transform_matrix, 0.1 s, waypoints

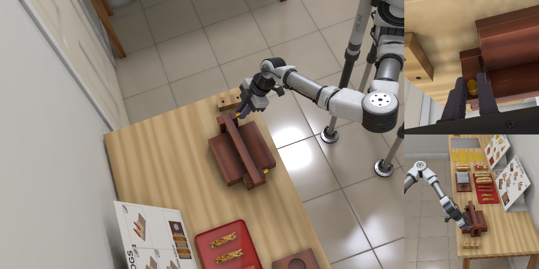R 671 -283 86, 49 -26 -83, 47 88 0, 16. Base. Camera 1232 269 1456, -27 -39 -88, -64 76 -14
matrix: -0.736 0.467 0.490 0.671 0.389 0.884 -0.257 -0.283 -0.553 0.001 -0.833 0.086; gripper: 0.016
base: 0.000 0.000 0.000

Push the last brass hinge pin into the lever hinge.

matrix: -0.737 0.465 0.491 0.671 0.387 0.886 -0.256 -0.283 -0.554 0.001 -0.832 0.087; gripper: 0.034
